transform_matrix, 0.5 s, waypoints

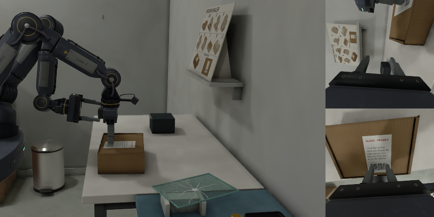R 521 -94 98, 0 0 -100, -7 -100 0, 34. L 470 99 153, 98 -10 -14, -14 1 -99, 60. Base. Camera 516 -1346 496, 15 96 -22, 99 -15 3
right matrix: 0.998 -0.068 0.002 0.521 -0.068 -0.998 0.002 -0.094 0.002 -0.002 -1.000 0.098; gripper: 0.034
left matrix: -0.099 -0.143 0.985 0.470 -0.995 0.015 -0.098 0.099 -0.001 -0.990 -0.144 0.153; gripper: 0.060
base: 0.000 0.000 0.000

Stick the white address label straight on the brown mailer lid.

right matrix: 0.998 -0.068 -0.002 0.522 -0.068 -0.998 0.002 -0.094 -0.002 -0.002 -1.000 0.083
left matrix: -0.097 -0.144 0.985 0.471 -0.995 0.016 -0.096 0.099 -0.002 -0.989 -0.145 0.153
